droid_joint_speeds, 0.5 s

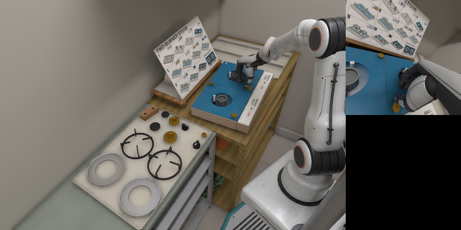R joints 33 18 112 34 23 -62, 603 -275 93, -1 0 -100, 98 -20 -1, 25, tips 27 44 176, 34 91 178, 9 90 177, -14 57 94, -31 56 84. Torso joints 494. Base. Camera -77 594 942, 60 -36 -71, -58 -81 -8

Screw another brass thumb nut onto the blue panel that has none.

[0.06, -0.16, 0.22, 0.18, -0.02, -0.22, 0.78, -0.008, -0.006, 0.000, 0.000, 0.000, 0.000, 0.000, 0.000, 0.000, 0.000, 0.000, 0.000, 0.000, 0.000, 0.000, 0.000, 0.000, 0.000, 0.000]
